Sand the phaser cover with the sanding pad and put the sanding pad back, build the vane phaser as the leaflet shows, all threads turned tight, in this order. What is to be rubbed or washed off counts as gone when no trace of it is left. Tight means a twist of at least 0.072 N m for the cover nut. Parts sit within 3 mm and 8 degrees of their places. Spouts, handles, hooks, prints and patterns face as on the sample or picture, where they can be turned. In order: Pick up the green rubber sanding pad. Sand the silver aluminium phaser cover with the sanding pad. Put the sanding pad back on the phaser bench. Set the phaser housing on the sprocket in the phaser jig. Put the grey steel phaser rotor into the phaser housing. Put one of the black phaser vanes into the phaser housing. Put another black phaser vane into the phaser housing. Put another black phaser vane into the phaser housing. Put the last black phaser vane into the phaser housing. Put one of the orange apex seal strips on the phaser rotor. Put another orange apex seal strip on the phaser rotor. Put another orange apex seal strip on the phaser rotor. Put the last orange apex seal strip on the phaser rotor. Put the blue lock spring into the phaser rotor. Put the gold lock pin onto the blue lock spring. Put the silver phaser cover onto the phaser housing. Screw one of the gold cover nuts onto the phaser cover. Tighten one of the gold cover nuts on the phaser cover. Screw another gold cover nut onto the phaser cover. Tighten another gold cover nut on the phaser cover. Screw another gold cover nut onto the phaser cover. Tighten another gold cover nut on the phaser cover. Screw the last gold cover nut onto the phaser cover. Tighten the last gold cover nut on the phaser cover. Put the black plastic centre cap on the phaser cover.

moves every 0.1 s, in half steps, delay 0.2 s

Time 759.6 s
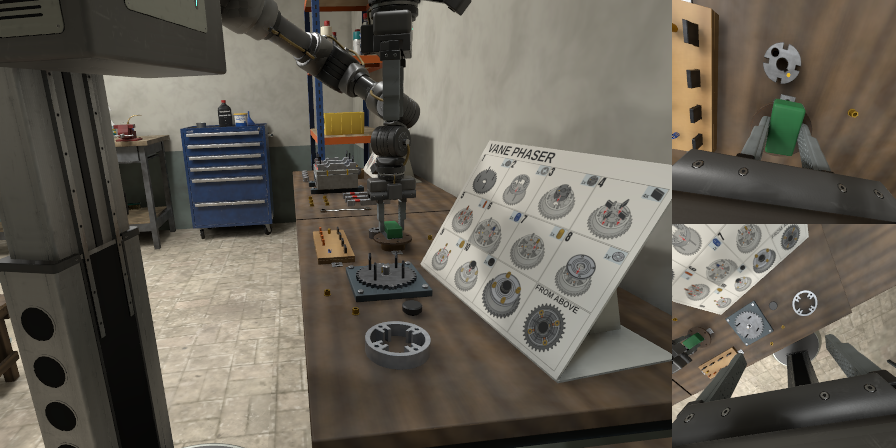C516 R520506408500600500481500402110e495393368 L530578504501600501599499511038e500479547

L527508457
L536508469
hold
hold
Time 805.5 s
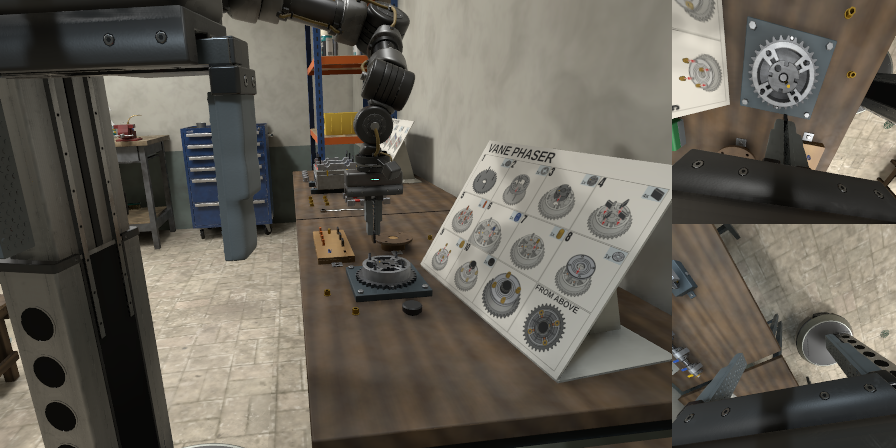C516 R473517300500600500400500510110e427427267 L518566458500600500401500489003e527463508

L502526495
L498516501
hold
L501500502
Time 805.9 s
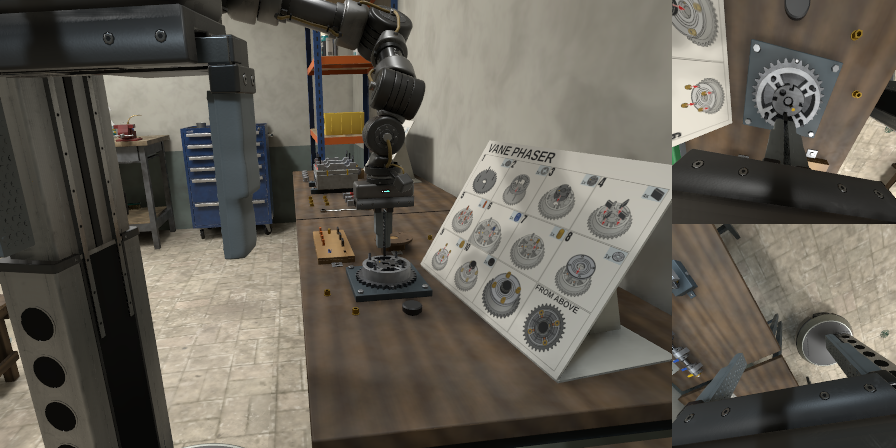C516 R473517300500600500400500510110e427427267 L521571453500600500401500489003e527467503

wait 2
L500500500
L500500500500502500500
L500504500
L500508500
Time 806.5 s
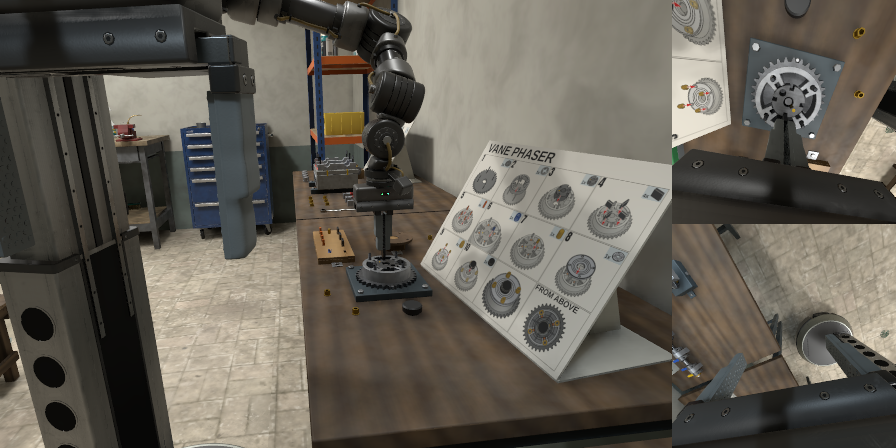C516 R473517300500600500400500510110e427427267 L521572453500600500401500490003e527467503

L500510500
L500510500
L500512500
L500512500
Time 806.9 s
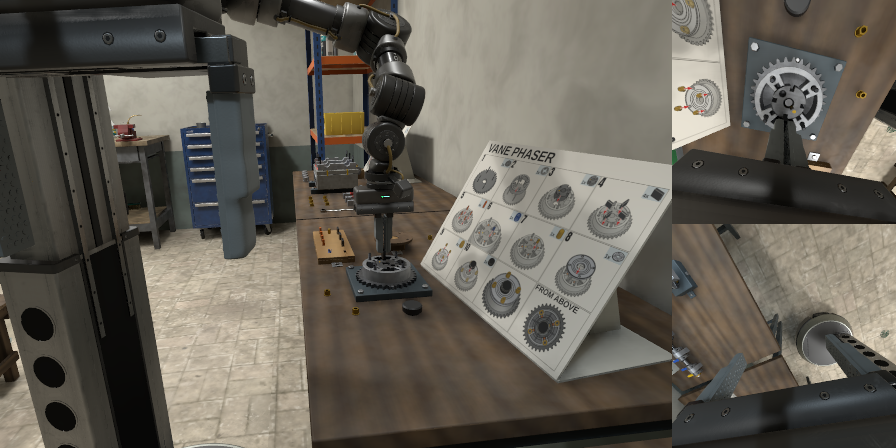C516 R473517300500600500400500510110e427427267 L521574453500600500400500490004e526468503

L500510500
L500510500
L500508500500500500510
L500504500500500500509
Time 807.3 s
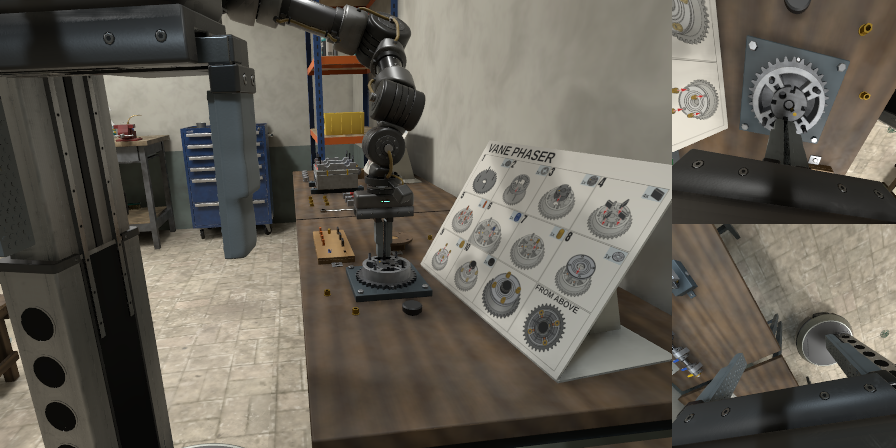C516 R473517300500600500400500510110e427427267 L521576453500600500400500490003e526470502

hold
hold
hold
hold
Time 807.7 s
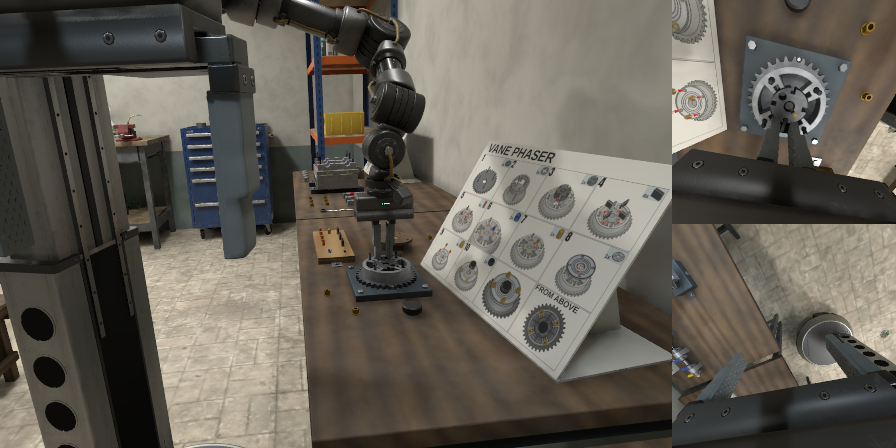C516 R473517300500600500400500510110e427427267 L521577453500600500400500490012e526470502

hold
L500490500
L499478503500500500506
L496464508
L493458517
L480468541
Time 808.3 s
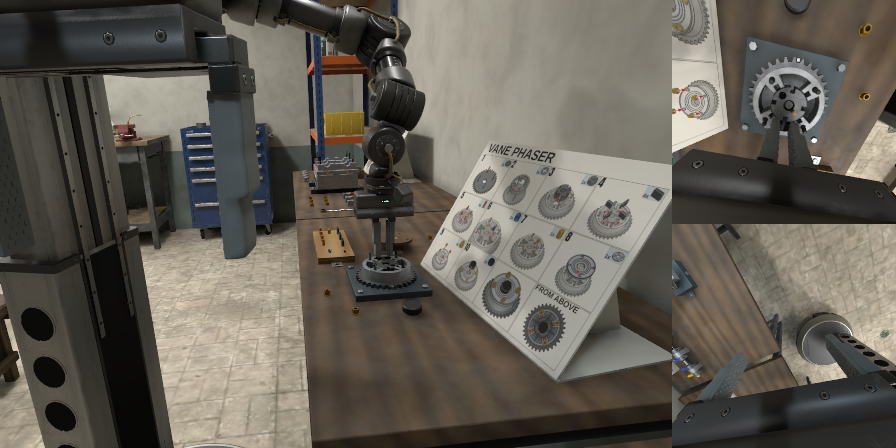C516 R473517300500600500400500510110e427427267 L521575453500600500400500490012e526469503

L468482568
L457494591
L453498603501498502500
L448500609
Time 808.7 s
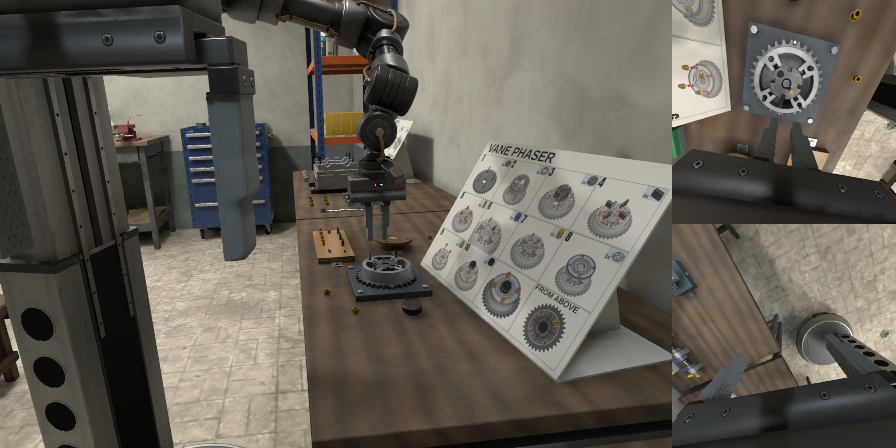C516 R473517300500600500400500510110e427427267 L517569461500600500400500490018e526465511

L451500603
L453504598e450490595
L458510588
L470524565
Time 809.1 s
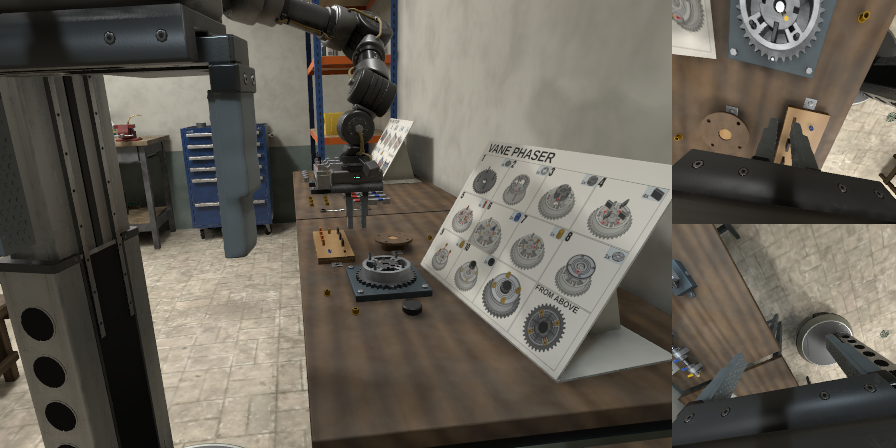C516 R473517300500600500400500510110e427427267 L508568482500600500401500489018e518464532

L479536543
L490538520
L496530508
L500516500
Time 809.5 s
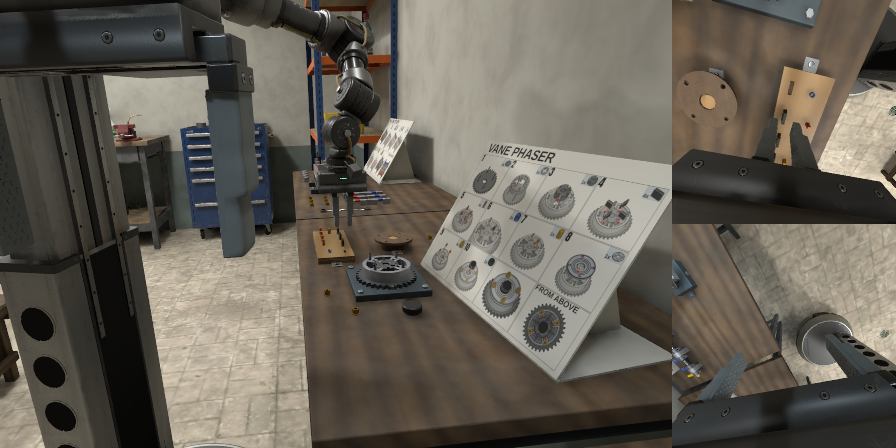C516 R472517300500600500400500510110e427427267 L501573496499600500401500489018e509465545

hold
hold
hold
L501510497500498500500
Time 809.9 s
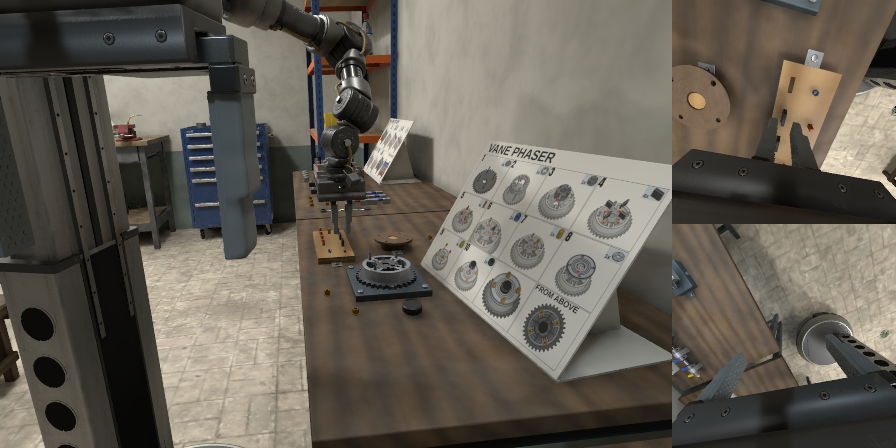C516 R473517300500600500400500510110e427427267 L500577497499600501401499490018e508467545

L503520497499498498500
L501524497
L500522500
L500514500
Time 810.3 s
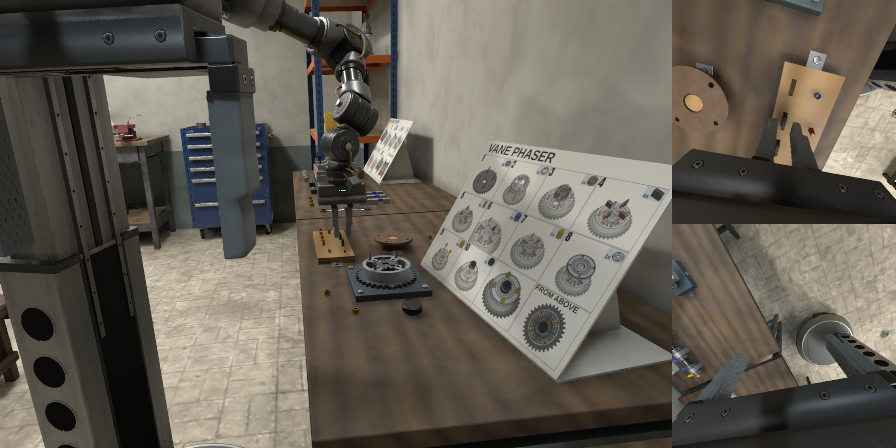C516 R473517300500600500400500510110e427427267 L501579497500600500401500489018e508468544

hold
hold
L500500500498500501481
hold
hold
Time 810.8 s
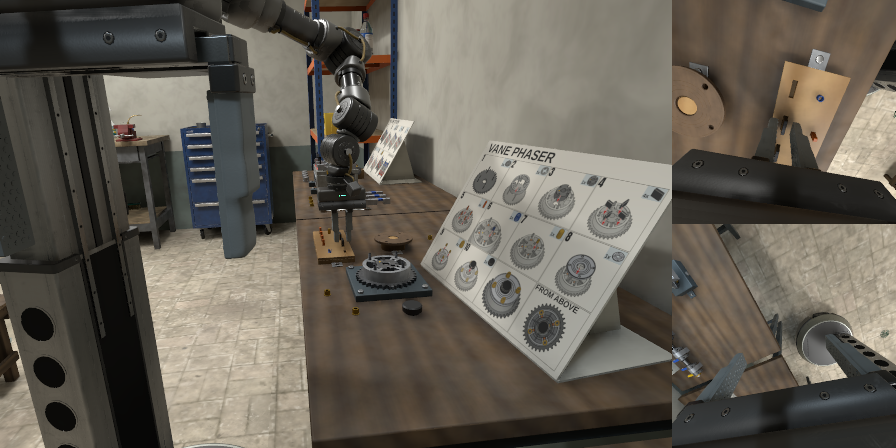C516 R473517300500600500400500510110e427427267 L501582497500600500401500489018e507470544

hold
hold
hold
L500488500
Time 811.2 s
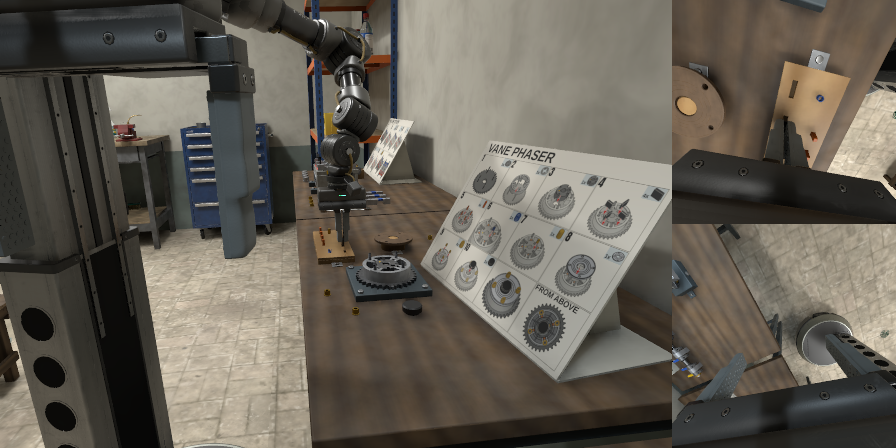C516 R473517300500600500400500510110e427427267 L501582497500600499401500489004e507470544

L499476498500498500500
L503456490500490500500
L506440475500478500500
L514438449502456499500e541472459
L521450425503436501500e556482430
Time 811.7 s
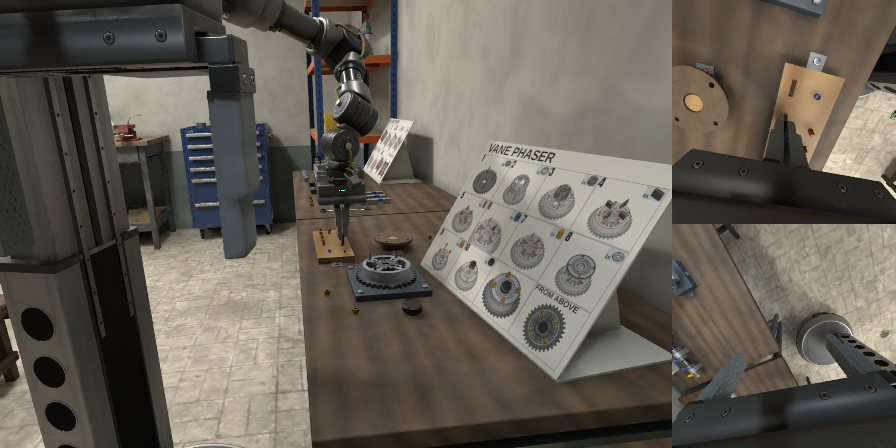C516 R473517300500600500400500510110e427427267 L501577496500600499401500486003e507468545

L525470411501424502500e556496415
L528484408500420500500
L526492409500420500500
L523498412500422500500
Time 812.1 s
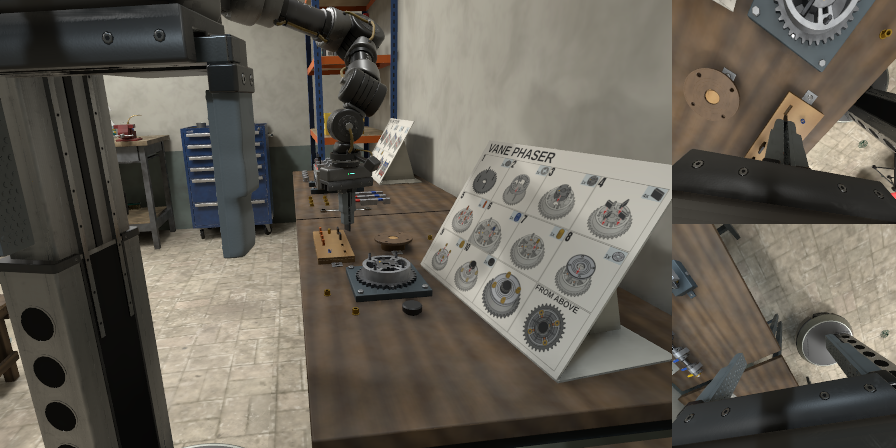C516 R472517300500600500400500510110e427427267 L504567483500600500414500449003e516464534

L523500412500420500500
L525500411500420500500
L525498411500422500500
L523502418500430500500e514510423
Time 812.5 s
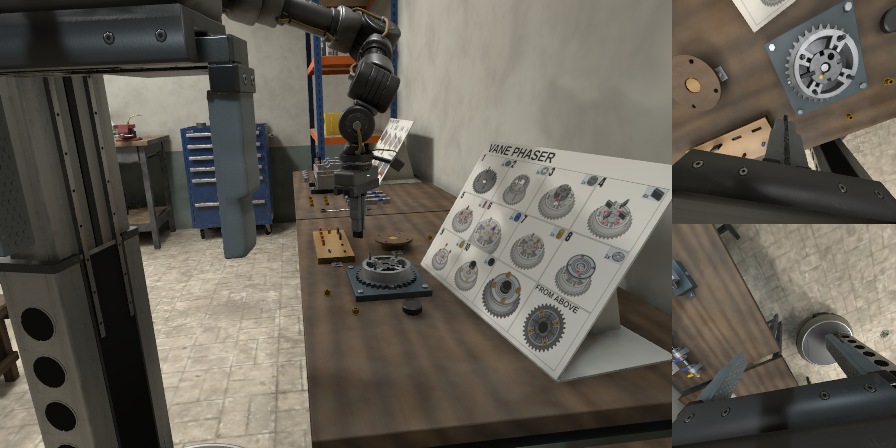C516 R472517300500600500400500510110e427427267 L509566465500600500454500411003e523467516

L518512437499444498500
L511524458499462498500
L504528482500480500500
L502526495
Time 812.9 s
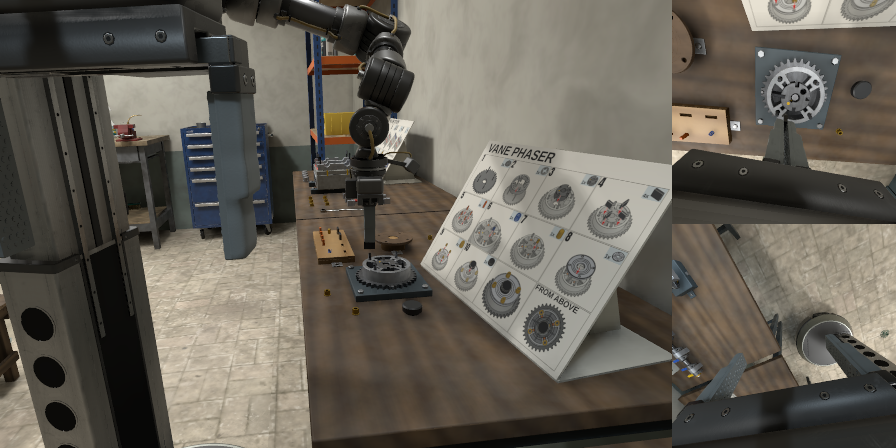C516 R473517300500600500400500510110e427427267 L514567448500600500501500400003e526470501

L501516502
hold
hold
hold
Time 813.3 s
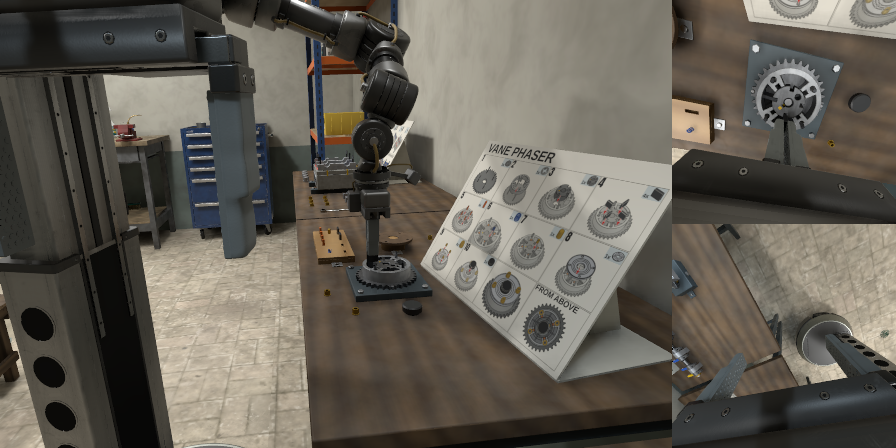C516 R473517300500600500400500510110e427427267 L515572446500600500510500400003e525474498

L500500500
L499502498
L497504499500502500500
L497508499
L500510500
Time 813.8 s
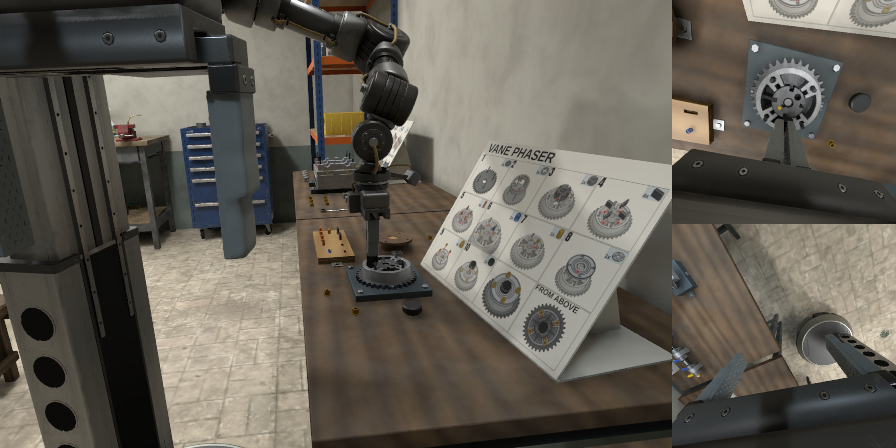C516 R473517300500600500400500510110e427427267 L515572445500600500509500400003e525474498

L500510500
L500510500
L500514500
L500512500
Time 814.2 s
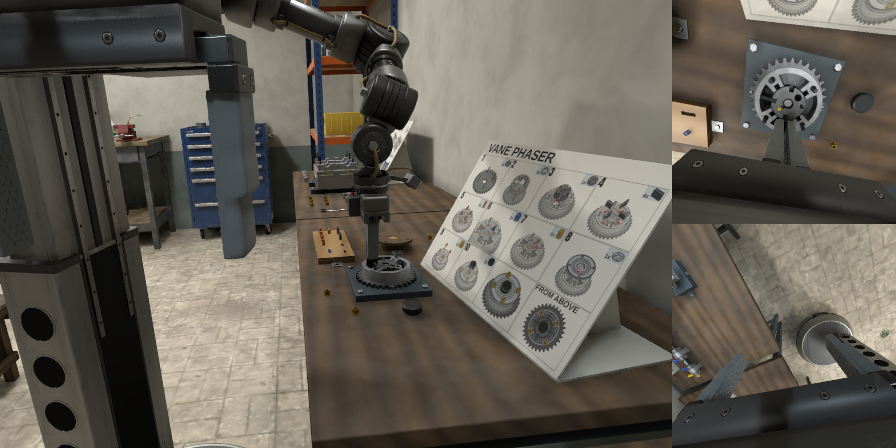C516 R472517300500600500400500510110e427427267 L515574445500600500509500400003e524475498

L500512500
L500508500500500500510
L500504500500500500509
hold
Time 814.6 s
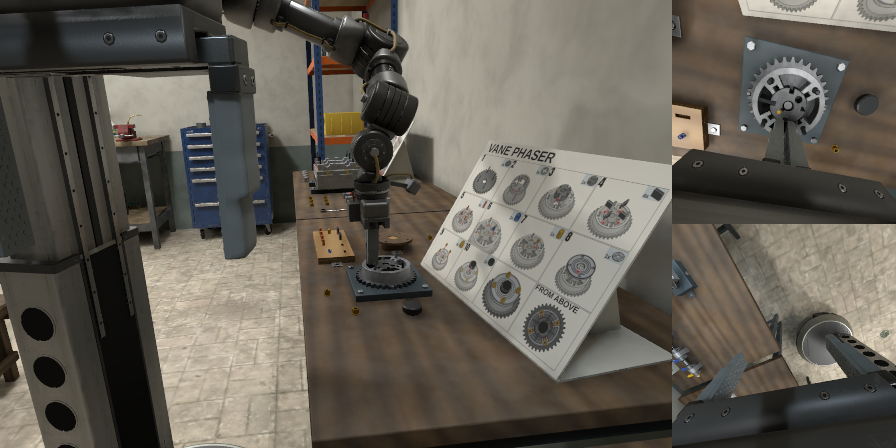C516 R473517300500600500400500510110e427427267 L515577445500600500509500400003e524477498

hold
hold
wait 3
L500490500
L499478503
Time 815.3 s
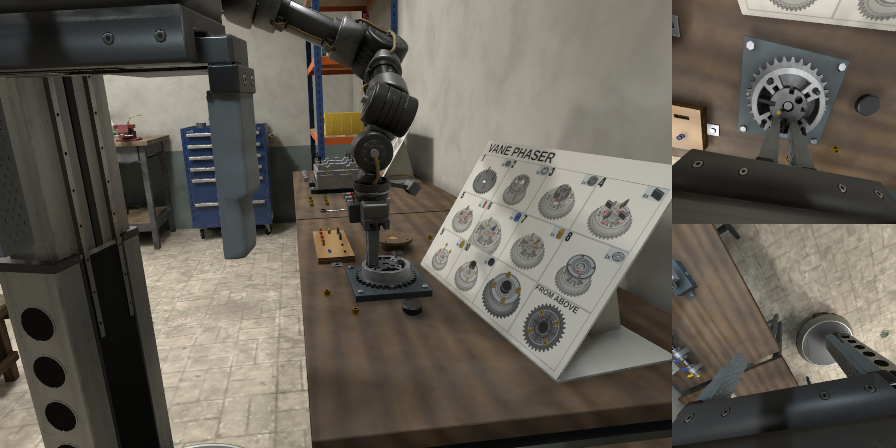C516 R473517300500600500400500510110e427427267 L515577445500600500509500400012e524477498

L498464507500496500500
L497460516500488500506
L490468539500472500500
L483482563500454500500
